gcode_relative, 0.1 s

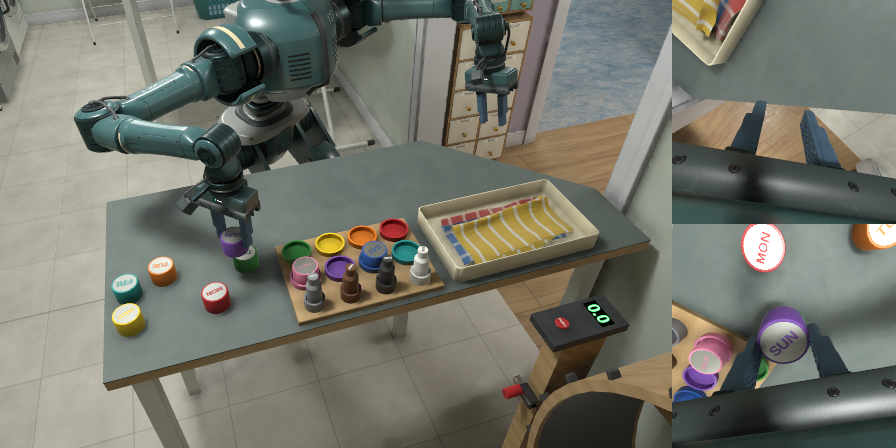R 345 -483 110, -1 -1 -100, -97 -23 2, 50. L 544 159 144, 25 -1 -97, -97 5 -25, 39. Base. Camera 1006 -916 822, -50 55 -67, 75 66 -2

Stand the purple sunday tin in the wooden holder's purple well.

T1 G91 G1 X12.5 Y11.1 Z0.9 A-0.1 B-0.3 C0.0 S43.9
